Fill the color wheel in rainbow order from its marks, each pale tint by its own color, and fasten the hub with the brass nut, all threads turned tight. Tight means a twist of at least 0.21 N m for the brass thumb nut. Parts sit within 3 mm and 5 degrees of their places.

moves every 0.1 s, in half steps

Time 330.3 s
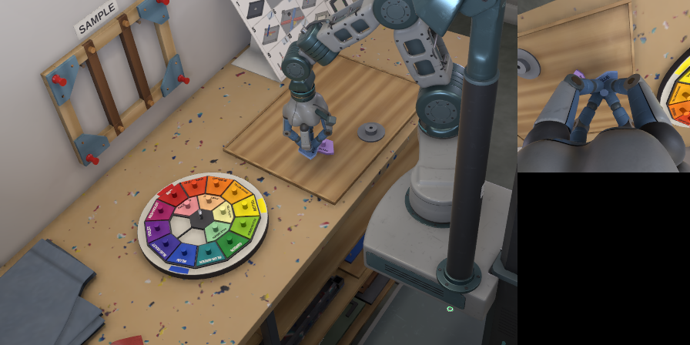C546 R489827580500600500401500511009t500487656i514500657m500515656r486500656e541717564

R394500419500562500500
R391500421499564502500
R391500421499564502500
R392500419499564502500e417526469
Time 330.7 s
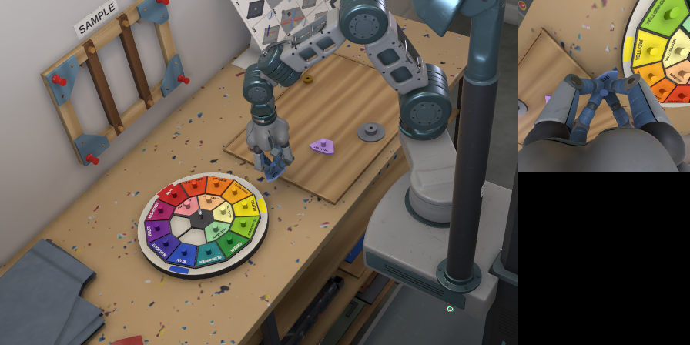C546 R463827561501600500419500559009t500487656i514500657m500515656r486500656e522720558

R394500419499564502500e416532467
R394500419499564502500e413536464
R391500421502564501500
R393502421502562501500
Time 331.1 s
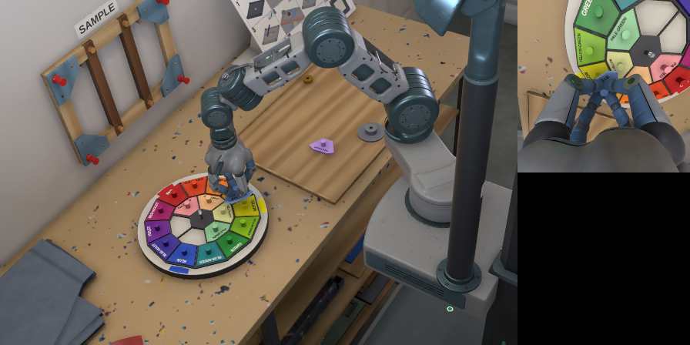C546 R440827544501600500455500589009t500487656i514500657m500515656r486500656e503728550

R397502423499562502500
R405502429499560502500
R422512441501554503500
R441522456501542503500
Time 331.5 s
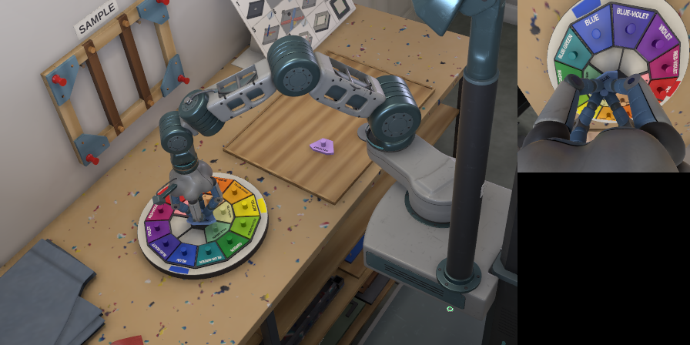C546 R420828528501600500496500600009t500487656i514500657m500515656r486500656e486736540

R464528474499528502500
R481530488499516502500
R493526496
R498520499
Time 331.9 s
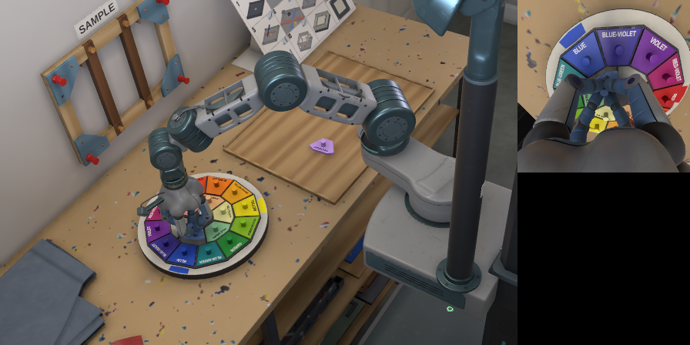C546 R415834524501600500510500599009t500487656i514500657m500515656r486500656e480740537

R500512500
R500506500t500505498
hold
hold
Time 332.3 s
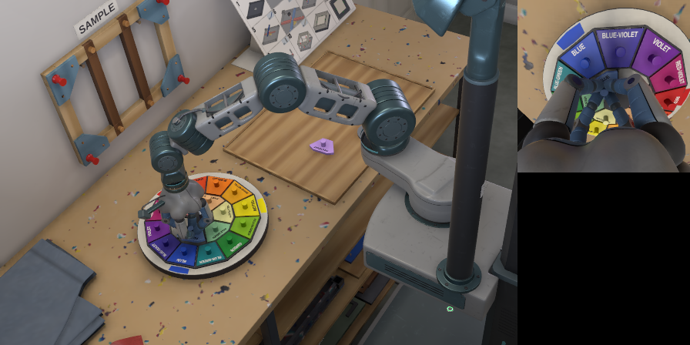C546 R415836524500600500510500600009t500487656i514500657m500515656r486500656e479741537

hold
R500504500500502500500
R500508500500506500500
R500512500
R500512500
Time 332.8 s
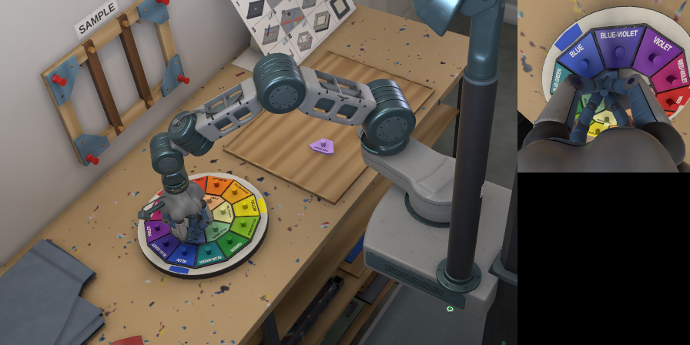C546 R415837524500600500512500599009t500487656i514500657m500515656r486500656e479741537

R501512498
R501510498
hold
hold
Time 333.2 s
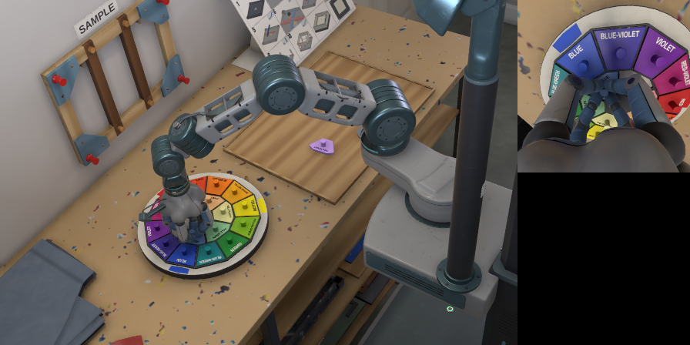C546 R415839524500600500512500599009t500487656i514500656m500515656r486500656e478742537

R500502500t500502499i494500497m500495497r506500497
R502498501t500500501i500500499m500501500r499500500
R502490501t500498500i502500500m500502500r498500500
R500480500t500496500i504500500m500504500r496500500
R500466500t500488500i510500500m500511500r489500500
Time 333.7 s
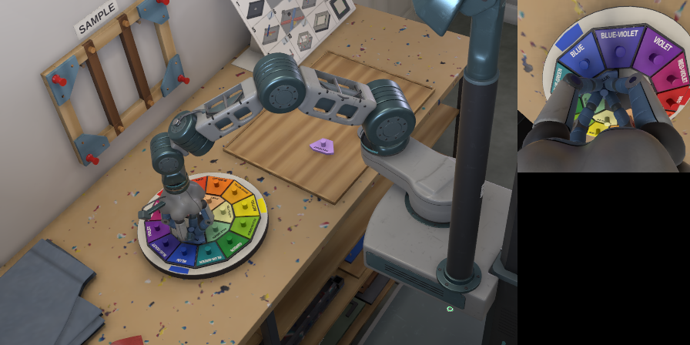C546 R415836524500600500512500599016t500483657i517500657m500518657r483500657e479741537

R501456503t500484500i515500500m500515500r485500500
R513462511t500489501i511500501m500510501r488500501
R526474523500498500500m500505501
R546486540t500499500e543480531
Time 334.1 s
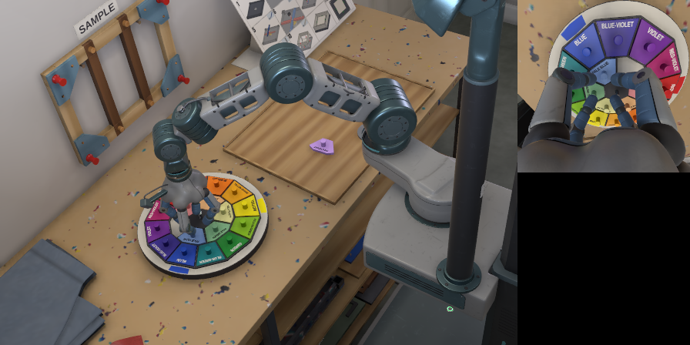C546 R419829528500600500511500599041t500470658i530500657m500530657r470500657e483736539

R562494556500496500500i501500500
R580498570500494500500
R592500578500494500500
R598500582500494500500
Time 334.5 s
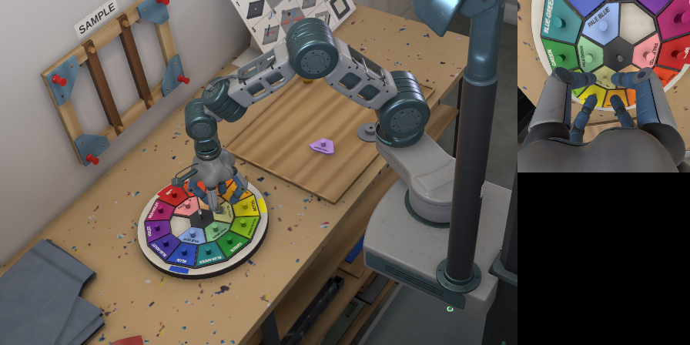C546 R433829540499600500508500600041t500470657i530500657m500530658r469500658e497730548

R599500584499494497500
R597500584499494497500
R597500584501494498500
R599498584501494498500
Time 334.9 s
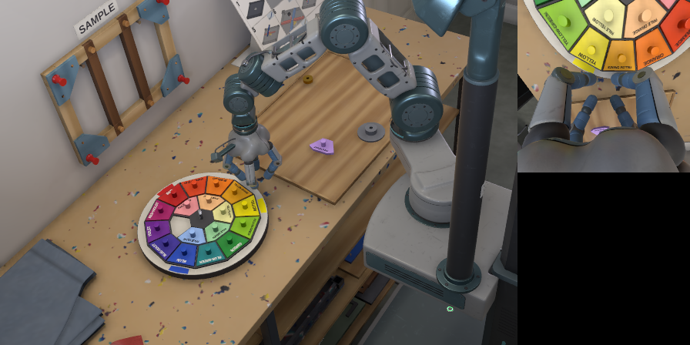C546 R457829560499600500503500600041t500470657i530500657m500530658r469500658e514723557

R597498584501494498500
R597500584500494500500e582488533
R597500584500492500500
R598498582501492498500
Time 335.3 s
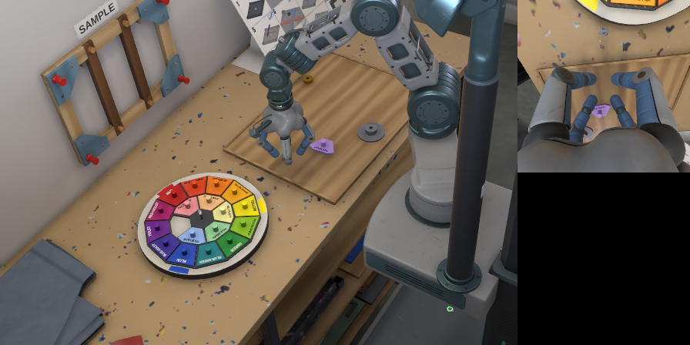C546 R478828578499600500497500600041t500470657i530500657m500530658r469500658e532719564

R594502581501494498500
R584506573501494498500
R572510563
R553520544501496498500
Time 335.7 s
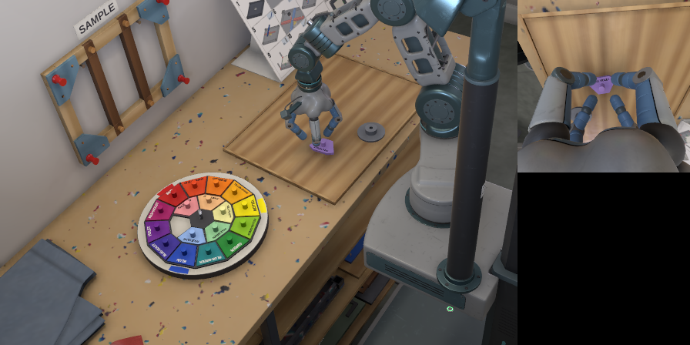C546 R495830593500600500494500600041t500470657i530500657m500530658r469500658e543718568

R535528528
R518528516500498500500
R506522506
R502516501
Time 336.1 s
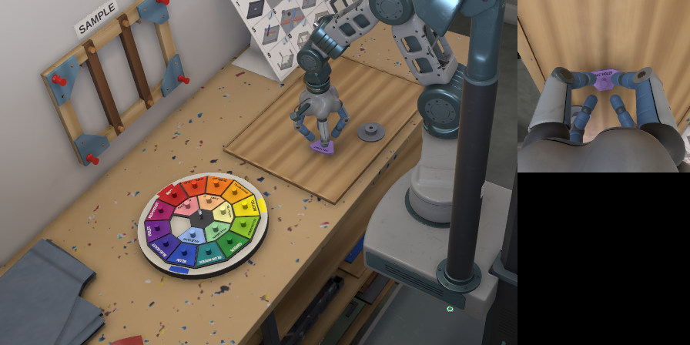C546 R498835596500600500492500600041t500470657i530500657m500530658r469500658e543719571

R498508499
hold
hold
hold
R499516497t500511500i488500500m500488500r512500500
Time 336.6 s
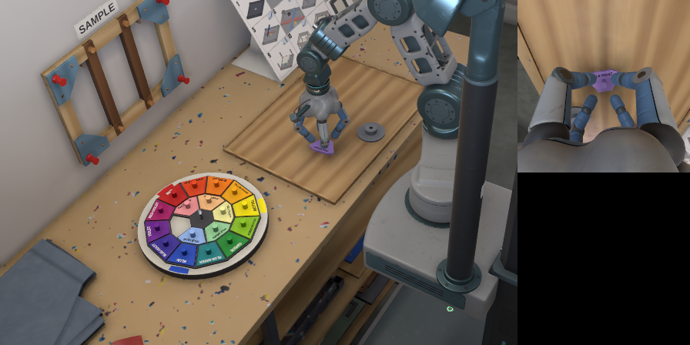C546 R498836596500600500492500600041t500470657i530500657m500530658r469500658e542720571

R497530497
R497528497t500512500i488500500m500487500r513500500
R500516500t500502500i497500499m500497499r503500499
R502506501t500505498i493500497m500492497r508500497
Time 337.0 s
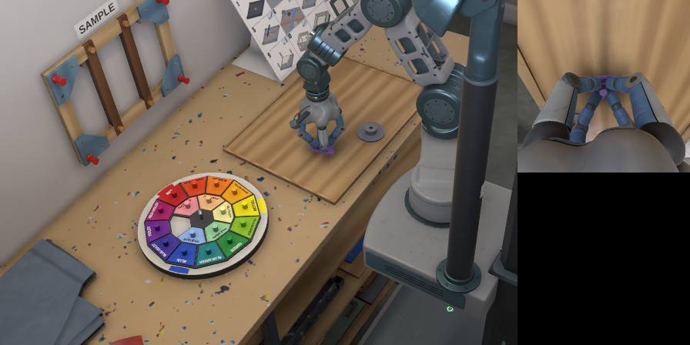C546 R498841595500600500492500600017t500482657i518500657m500518658r482500658e539721573

Rt500501499i499500499m500498499r502500499
Rt500504499i495500498m500494498r506500498
Rt500505498i492500496m500491496r509500496
Rt500507497i489500495m500489495r511500495
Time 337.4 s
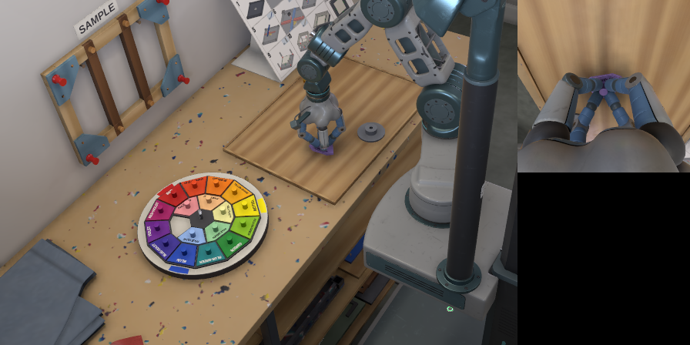C546 R498841595500600500492500600011t500484656i515500656m500514656r485500656e539721573

hold
R500492500i491500496m500491496
R500484500
R498468499
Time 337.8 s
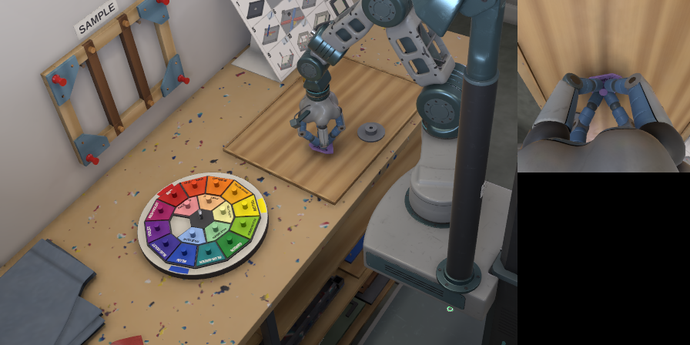C546 R498840595500600500492500600009t500485656i515500656m500513656r486500656e540721572

R497456497
R484448491500502500500
R469450479500504500500
R446462466498510499500
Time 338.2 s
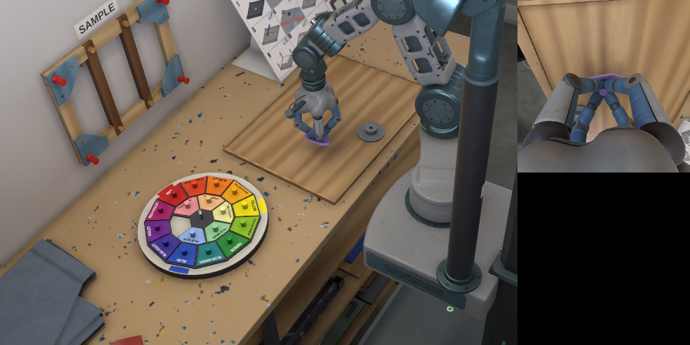C546 R494830593499600500494499600009t500485656i515500656m500513656r486500656e544718569

R426478451499516497500
R406490438501522498500e440512485
R392496430500526500500e430518484
R387500426500528500500
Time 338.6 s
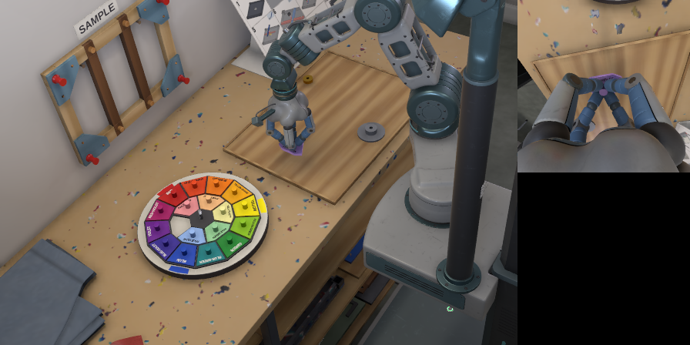C546 R479827583500600500506500600009t500485656i515500656m500513656r486500656e532719565

R384502425500530500500
R382502424499530502500
R384500423499528502500
R386500423501528503500
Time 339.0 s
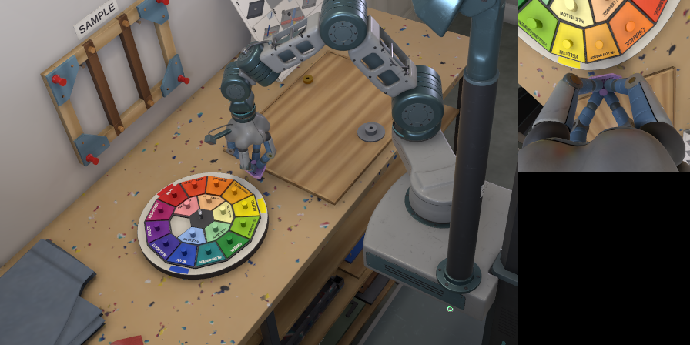C546 R451827565501600500530500595009t500485656i515500656m500513656r486500656e512724560

R384500423502530501500
R384500425500530500500
R385500425499528502500
R391502429501528503500e416548454
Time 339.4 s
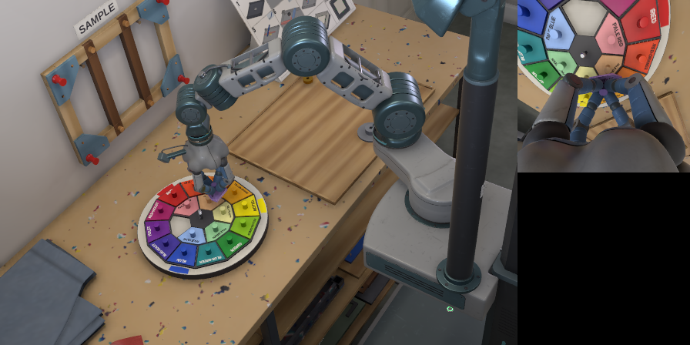C546 R429827551501600500547500588009t500485656i515500656m500513656r486500656e492732550

R399502434501528503500e422552456
R417512446499524502500
R436522458499520502500
R460530474501512503500
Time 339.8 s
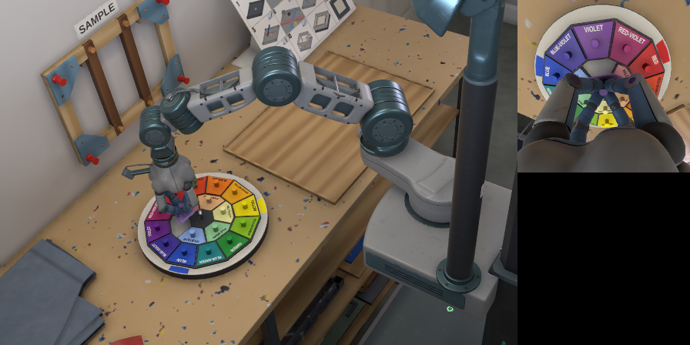C546 R408829537501600500565500576009t500485656i515500656m500513656r486500656e476742542

R479530487501506503500
R493526496
R498520499
R502512501
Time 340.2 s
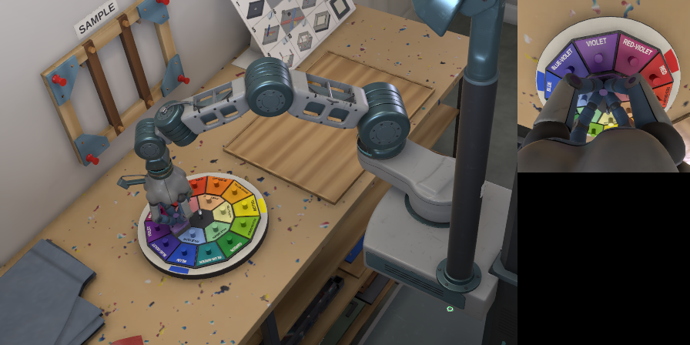C546 R405835535500600500567500575009t500485656i515500656m500513656r486500656e473746540

R502506501
R500502500
hold
hold
hold
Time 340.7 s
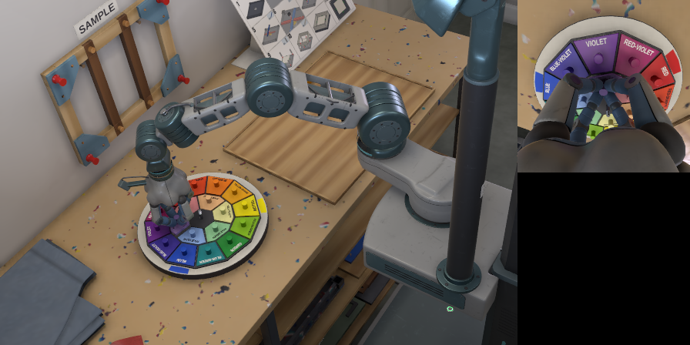C546 R405836535500600500567500575009t500485656i515500656m500513656r486500656e473746540

R502504501500502500500
R501508503500504500500i491499495m501491495r509499495
R501510503500504500500i491499495m501491495r509499495
R502512501i491499496r509499496
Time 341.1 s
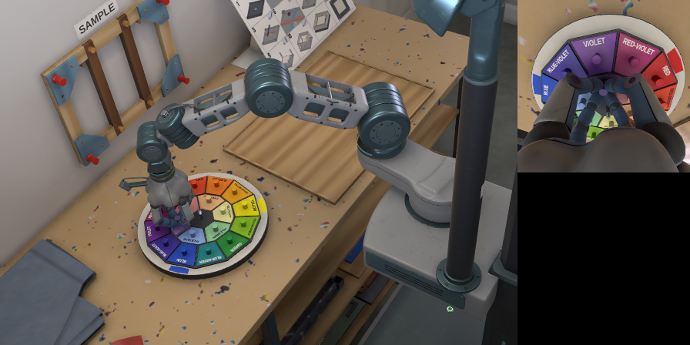C546 R406837535500600500568500573009t500485656i514500656m500513656r486500656e473747540

R500512500i491499496m501492496r509499496
R500510500i491499496m501492496r509499496
Ri491499495m501492495r509499495
Ri491499495m501491495r508499495
Ri491499495m501491495r508499495
Ri491499496m501491496r508499496
Ri491499496m501491496r509499496
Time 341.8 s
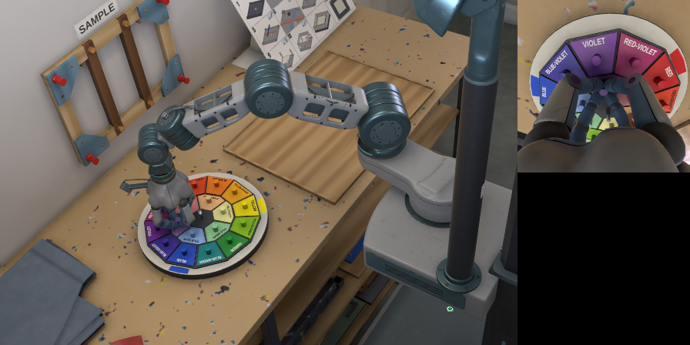C546 R406839535500600500568500573009t500485656i514500656m500513656r486500656e473747540

R500502500t500503499i496499498m500496498r504499498
R500500500t500501500i500500499m500500499r500500499
R500494500t500498500i502500500m500502500r498500500
R500486500t500496500i504500500m500504500r496500500
R502472501t500488500i511500500m500512500r489500500
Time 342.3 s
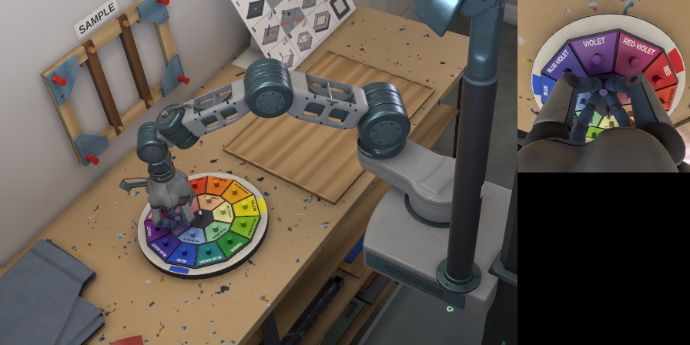C546 R406837535500600500568500573014t500483656i517500656m500516656r484500656e473747540

R502458501t500479501i519500501m500521501r481500501
R509456505t500484501
R521466513m500511501r489500501
R543480524
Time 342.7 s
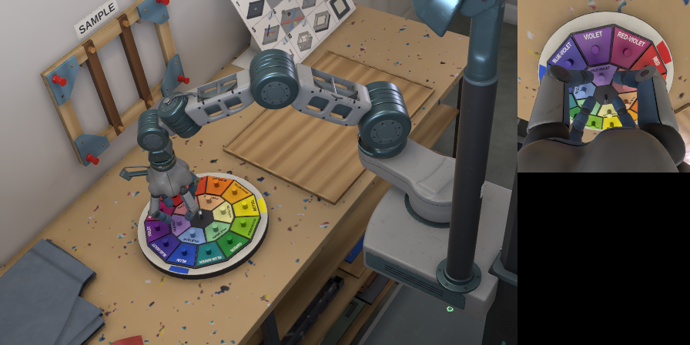C546 R408829536500600500568500573052t500464657i534500657m500535657r466500657e476742541

R566492536
R587498549i501500500
R605498559e582458545
R613498566e592462548
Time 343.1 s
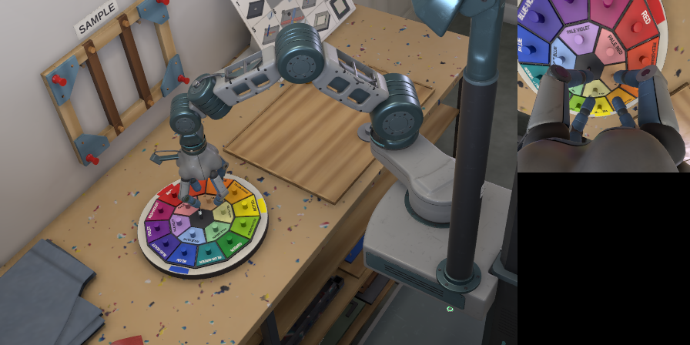C546 R428828548499600501568500573053t500464657i536500657m500536657r464500657e491733549

R617500567
R618500565
R618500565
R617498567
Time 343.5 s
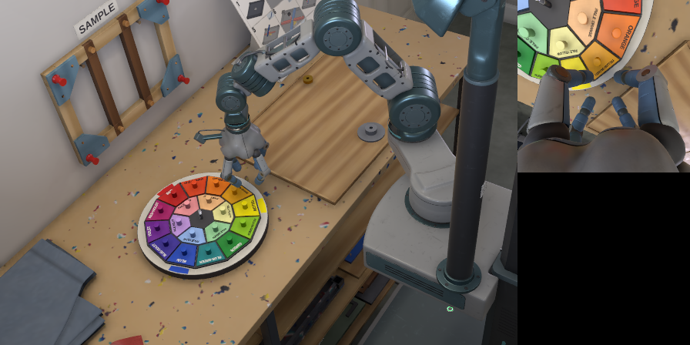C546 R450828560499600501568500573053t500464657i536500657m500536657r464500657e511724557

R617498567
R618500565
R620500566
R617500567
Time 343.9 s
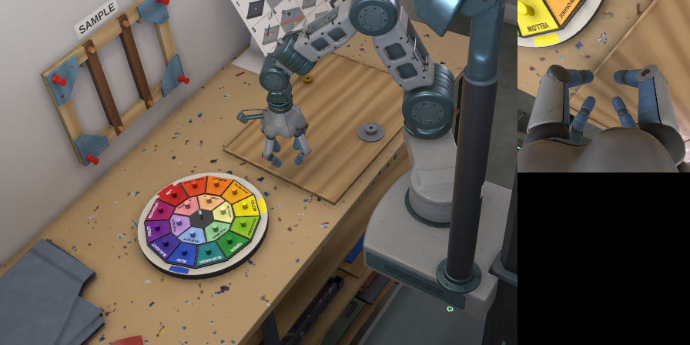C546 R478828576499600500568500573053t500464657i536500657m500536657r464500657e531718563

R617500567
R617500567
R617500567
R618500565
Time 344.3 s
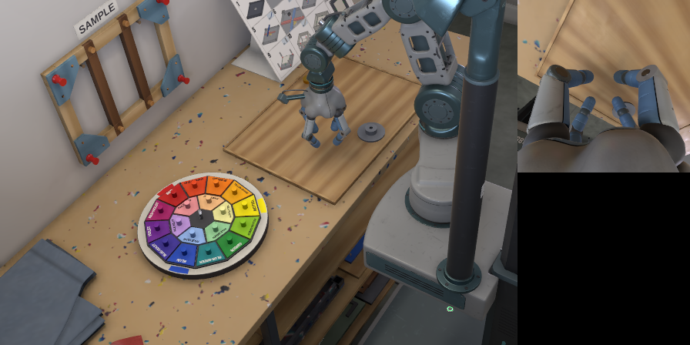C546 R503828590499600500568500573053t500464657i536500657m500536657r464500657e549715566

R616500565
R608502562
R594508553e550504508
R574520543
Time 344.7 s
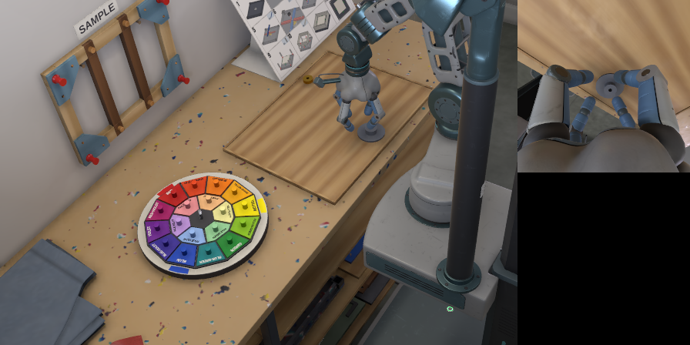C546 R525830602500600500568500573053t500464657i536500657m500536657r464500657e563714567

R553530530
R530534518
R512530508
R504522501
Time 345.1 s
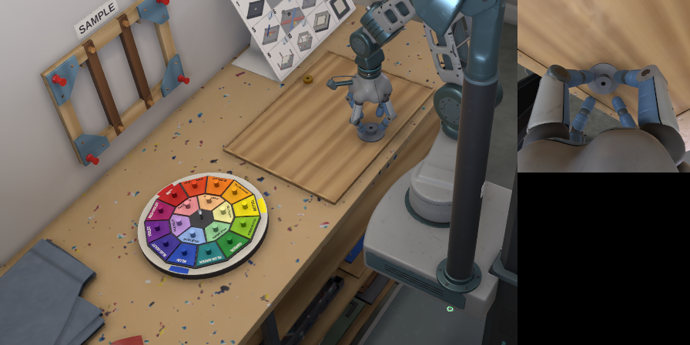C546 R531836606500600500568500573053t500464657i536500657m500536657r464500657e563716571

R500514500
R500506500500500500500
hold
hold
hold
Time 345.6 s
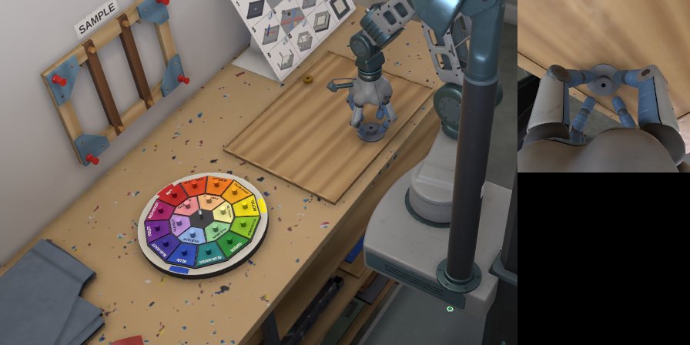C546 R531838606500600500568500573053t500464657i536500657m500536657r464500657e562717572

R498514499t500511500i489500500m500488500r511500500
R496526499
R498526499t500512500i489500500m500488500r512500500
R501516498t500504499i494500498m500494498r506500498
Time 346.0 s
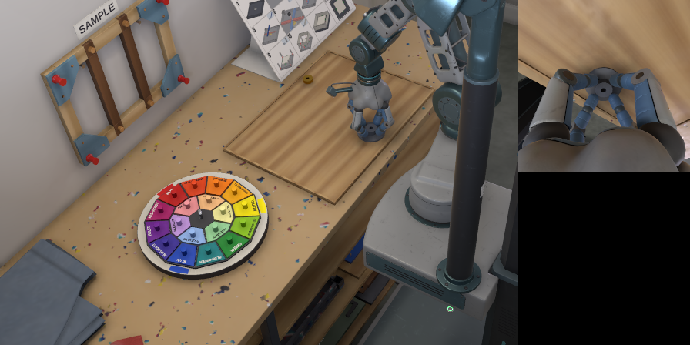C546 R530842605500600500568500573032t500475657i526500657m500525658r474500657e559718574

Rt500513494i480500491m500480491r520500491
R500502500t500504498i494500498m500493497r506500498
Rt500514494i480500491m500479490r520500490
Rt500524487i466500479m500465478r534500478
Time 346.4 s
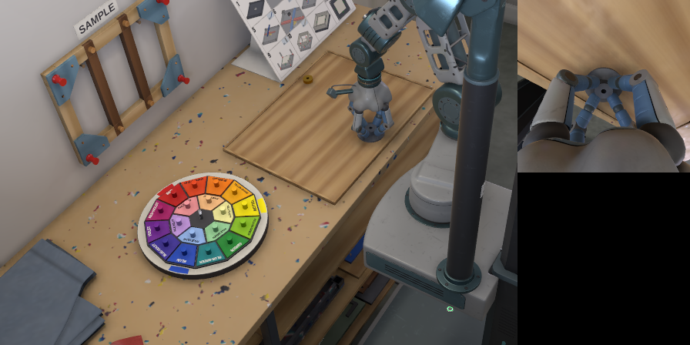C546 R530842605500600500568500573025t500478656i522500656m500522656r478500656e559719575

R500496500t500528484i461500473m500460472r540500472
R500490500t500526485i463500474m500462473r538500474
R501480498t500525485i464500475m500463474r536500475
R497474497t500523487i465500477m500464476r535500477
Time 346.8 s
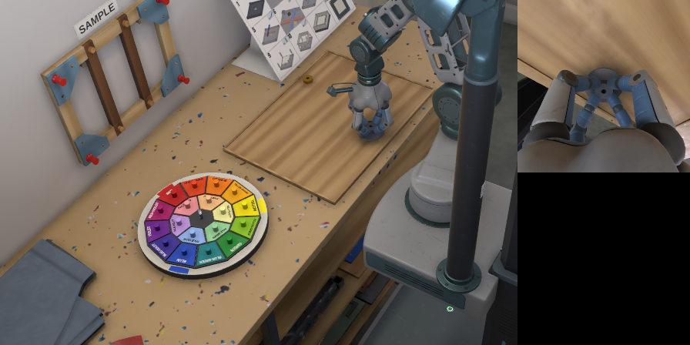C546 R530840605500600500568500573023t500479656i521500656m500521656r479500656e560718573

R484478491i466500478m500465477r534500478
R466486481500498500500i467500478
R442494465500492500500t500522487m500466477r533500478
R421498451500488500500
